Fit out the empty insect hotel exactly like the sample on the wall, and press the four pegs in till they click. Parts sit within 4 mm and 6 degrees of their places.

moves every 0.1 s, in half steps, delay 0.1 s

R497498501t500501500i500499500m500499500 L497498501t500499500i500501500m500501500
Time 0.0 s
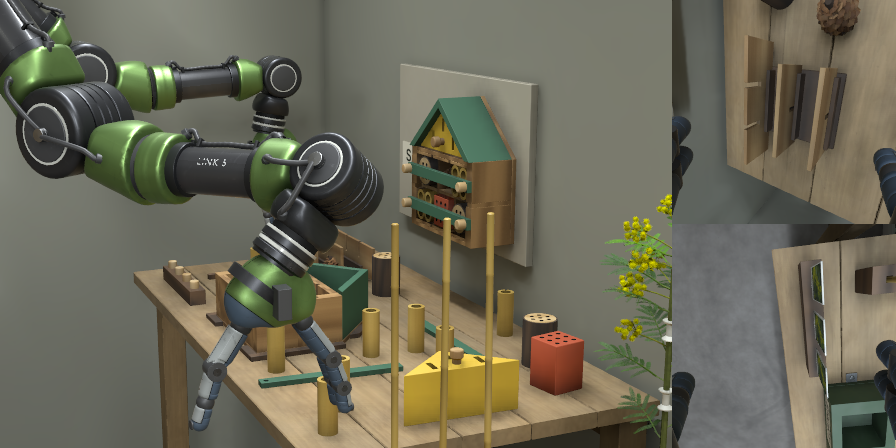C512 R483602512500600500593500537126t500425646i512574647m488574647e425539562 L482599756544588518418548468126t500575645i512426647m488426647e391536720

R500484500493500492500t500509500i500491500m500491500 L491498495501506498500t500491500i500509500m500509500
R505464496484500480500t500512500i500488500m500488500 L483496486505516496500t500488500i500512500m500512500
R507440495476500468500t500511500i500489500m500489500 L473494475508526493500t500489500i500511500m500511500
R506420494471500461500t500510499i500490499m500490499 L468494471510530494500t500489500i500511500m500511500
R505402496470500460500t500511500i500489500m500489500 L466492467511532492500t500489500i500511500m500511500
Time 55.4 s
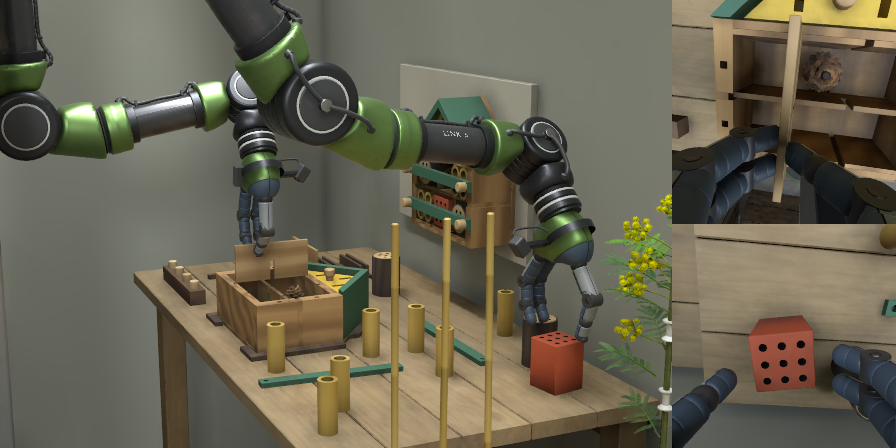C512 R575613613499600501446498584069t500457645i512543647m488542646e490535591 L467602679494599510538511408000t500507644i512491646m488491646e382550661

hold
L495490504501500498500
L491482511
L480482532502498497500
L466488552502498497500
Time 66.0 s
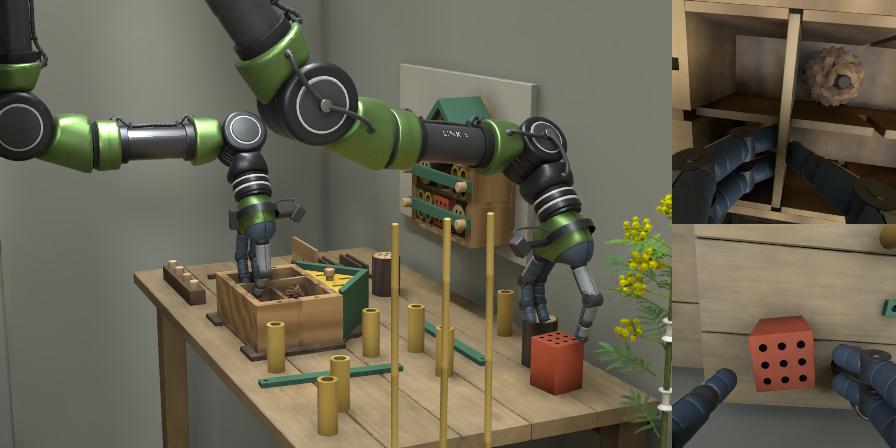C512 R575613612499600501446498584069t500457645i512543647m488542646e490535591 L467620679498599510539510408000t500507644i512491646m488491646e380550660

hold
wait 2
Lt500480489i500519490m500519490
L498500499t500493497i500507497m500507497
Lt500501500i500499500m500499500
Lt500502500i500498500m500498500
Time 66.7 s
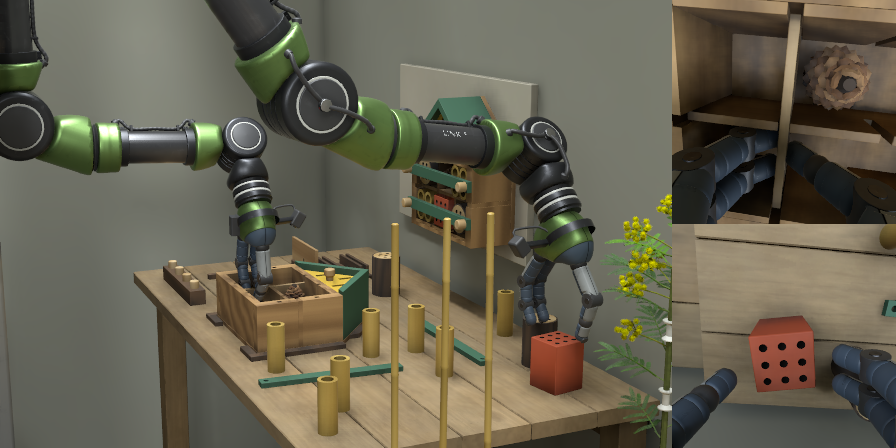C512 R575613612499600501446498584069t500457645i512543647m488542646e490535591 L467621679498599510539510408001t500508644i512490646m488490646e380550660

Lt500503500i500497500m500497500
Lt500504500i500496500m500496500
Lt500511500i500491500m500491500
L496494500i500493501m500493501
L496482500t500507501
L498466503
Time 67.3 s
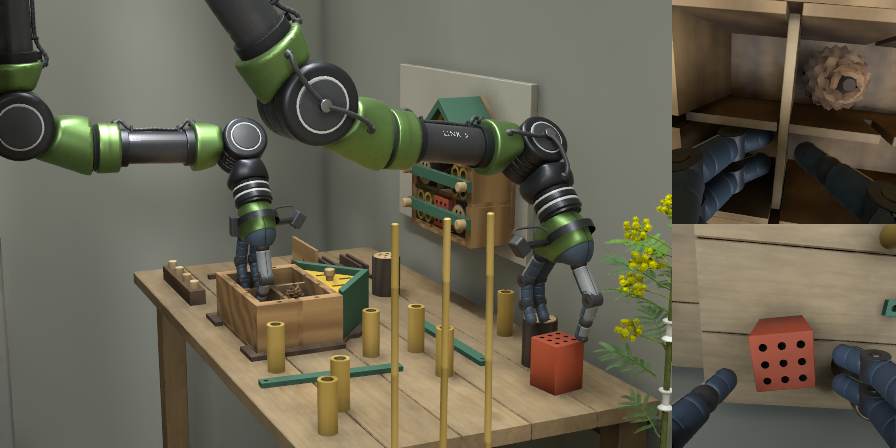C512 R575613612499600501446498584069t500457645i512543647m488542646e490535591 L467621679498599510539510408019t500518645i512482646m488482646e380550660

L502450517500490500500i500499500m500499500
L507442536500478500500
L511444559499466502500
L512454576499458502500
L514464586500452500500
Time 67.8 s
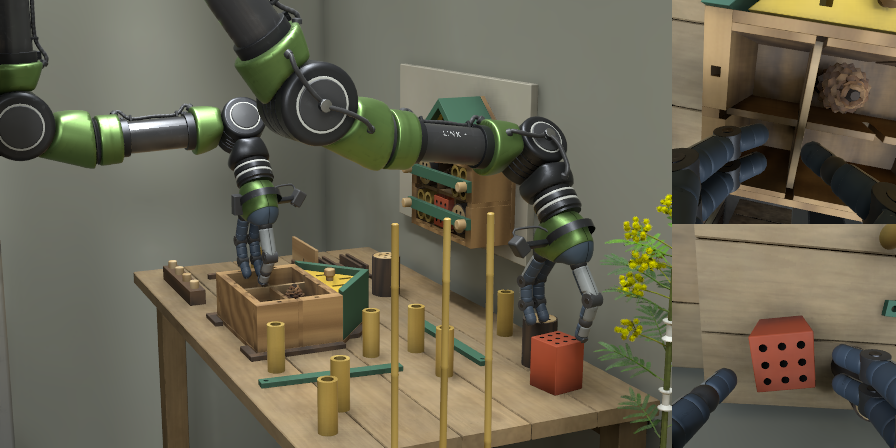C512 R575613612499600501446498584069t500457645i512543647m488542646e490535591 L467612683497600509547510412024t500521646i512480647m488480646e381550660

L515472591500450500500
L515476591500450500500
L514480593500450500500
L514484593500452500500
L516488594500452500500
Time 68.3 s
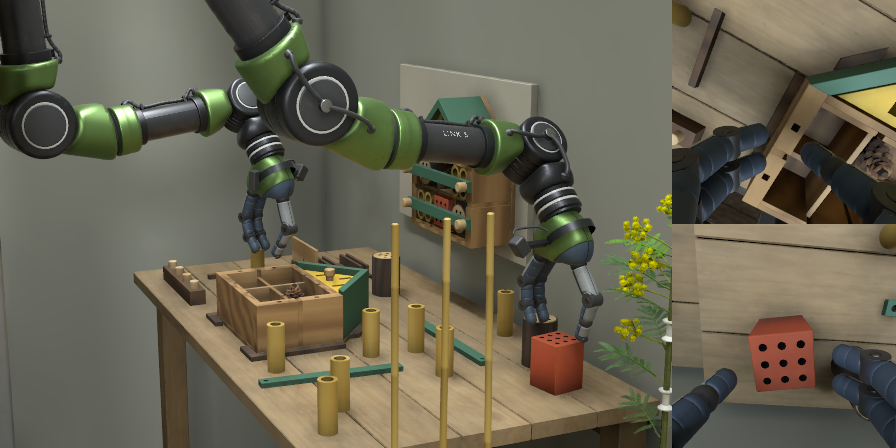C512 R575613612499600501446498584069t500457645i512543647m488542646e490535591 L471607701494600507574509433024t500521646i512480647m488480646e387550664

L516490594500452500500
L518492595501450498500
L515494596503450499500
L515496596502450501500
L516498594500452500500
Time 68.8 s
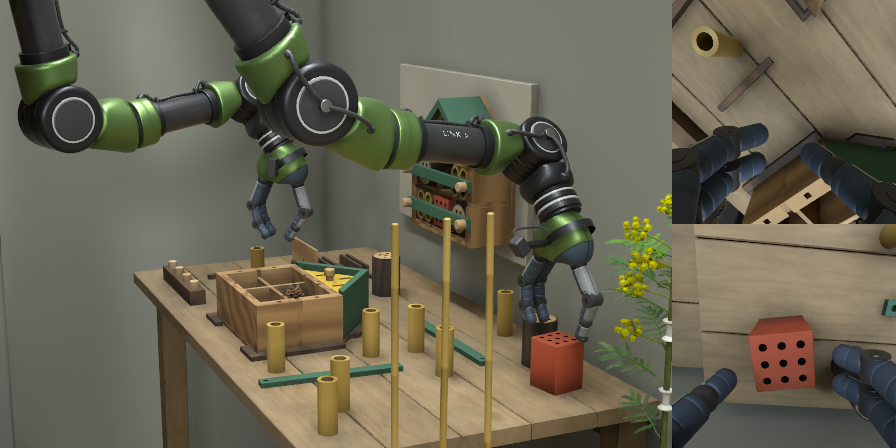C512 R575613613499600501446498584069t500457645i512543647m488542646e490535591 L474605720492600504592509462024t500521646i512480647m488480646e394549671

L516502594500452500500
L516504594501450498500
L514506593503450499500
L515510591501450498500
L515514591501452498500
